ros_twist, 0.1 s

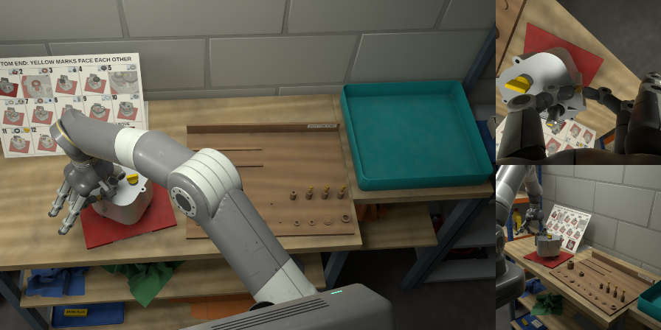R 611 403 167, 0 -1 -100, -46 89 0, 12, tips 0 -19 158, 30 118 163, 0 16 160, -30 112 167. Base. Camera -160 240 1441, 52 -15 -84, -21 -98 4

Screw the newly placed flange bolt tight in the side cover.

twist: {linear: {x: 0.005, y: -0.004, z: -0.002}, angular: {x: 0.00, y: 0.00, z: 0.00}}
gripper: {position: 0.012}
thumb: {thumb_x: 0.000, thumb_y: 0.000, thumb_z: 0.000}
index: {index_x: 0.000, index_y: -0.013, index_z: 0.010}
middle: {middle_x: 0.000, middle_y: 0.000, middle_z: 0.000}
ring: {ring_x: 0.000, ring_y: 0.000, ring_z: 0.000}
cmd_vel: {linear: {x: 0.000, y: 0.000}, angular: {z: 0.00}}
